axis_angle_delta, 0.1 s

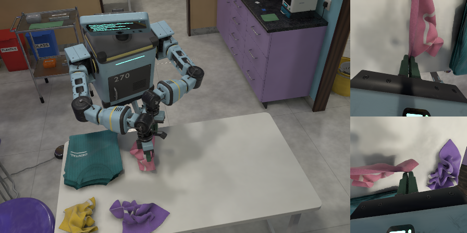R 619 -143 960, 12 -5 -99, 96 -25 13, 3. L 457 -30 961, 1 0 -100, -64 -77 -1, 4. Base. Camera 1676 -516 2172, -68 34 -65, 48 88 -5

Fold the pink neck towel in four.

right position: 0.4 -0.4 0.0; rotation: -0.47 -0.75 -0.47 1.1; gripper: 0.0
left position: -0.3 0.1 -0.2; rotation: 0.48 0.86 -0.18 1.0; gripper: 0.0
